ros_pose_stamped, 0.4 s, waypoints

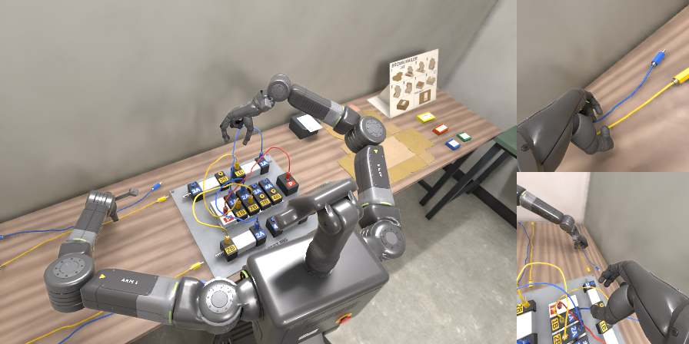R 511 7 1152, -24 18 -95, 59 81 1, 45, tips 15 17 124, 24 77 125, 6 77 125, -10 40 66, -21 39 60. L 567 455 845, -5 -1 -100, -99 -15 5, 13, tips 17 -27 106, 17 -67 108, 6 -44 74, -10 -40 66, -21 -40 59. Base. Camera -171 291 1863, 56 -32 -76, -39 -92 10
right_pose: {position: {x: 0.5106, y: 0.0069, z: 1.1515}, orientation: {x: -0.307, y: -0.939, z: -0.050, w: 0.146}}
right_gripper: {position: 0.0452}
right_thumb: {thumb_x: 0.0152, thumb_y: 0.0168, thumb_z: 0.1244}
right_index: {index_x: 0.0242, index_y: 0.0771, index_z: 0.1251}
right_middle: {middle_x: 0.0063, middle_y: 0.0768, middle_z: 0.1253}
right_ring: {ring_x: -0.0100, ring_y: 0.0399, ring_z: 0.0662}
right_little: {little_x: -0.0212, little_y: 0.0389, little_z: 0.0600}
left_pose: {position: {x: 0.5674, y: 0.4548, z: 0.8455}, orientation: {x: 0.758, y: -0.652, z: -0.016, w: 0.020}}
left_gripper: {position: 0.0130}
left_thumb: {thumb_x: 0.0173, thumb_y: -0.0270, thumb_z: 0.1061}
left_index: {index_x: 0.0175, index_y: -0.0665, index_z: 0.1076}
left_middle: {middle_x: 0.0060, middle_y: -0.0435, middle_z: 0.0740}
left_ring: {ring_x: -0.0100, ring_y: -0.0399, ring_z: 0.0659}
left_little: {little_x: -0.0212, little_y: -0.0395, little_z: 0.0590}
base: {forward: 0.0000, left: 0.0000, turn_left: 0.000}

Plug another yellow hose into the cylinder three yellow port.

right_pose: {position: {x: 0.5104, y: 0.0071, z: 1.1517}, orientation: {x: -0.307, y: -0.939, z: -0.050, w: 0.146}}
right_gripper: {position: 0.0454}
right_thumb: {thumb_x: 0.0153, thumb_y: 0.0165, thumb_z: 0.1244}
right_index: {index_x: 0.0242, index_y: 0.0772, index_z: 0.1250}
right_middle: {middle_x: 0.0062, middle_y: 0.0765, middle_z: 0.1252}
right_ring: {ring_x: -0.0100, ring_y: 0.0400, ring_z: 0.0664}
right_little: {little_x: -0.0210, little_y: 0.0388, little_z: 0.0598}
left_pose: {position: {x: 0.5675, y: 0.4534, z: 0.8095}, orientation: {x: 0.755, y: -0.655, z: -0.016, w: 0.020}}
left_gripper: {position: 0.0112}
left_thumb: {thumb_x: 0.0171, thumb_y: -0.0287, thumb_z: 0.1058}
left_index: {index_x: 0.0175, index_y: -0.0645, index_z: 0.1076}
left_middle: {middle_x: 0.0060, middle_y: -0.0435, middle_z: 0.0750}
left_ring: {ring_x: -0.0100, ring_y: -0.0409, ring_z: 0.0659}
left_little: {little_x: -0.0212, little_y: -0.0395, little_z: 0.0600}
base: {forward: 0.0001, left: -0.0001, turn_left: 0.000}
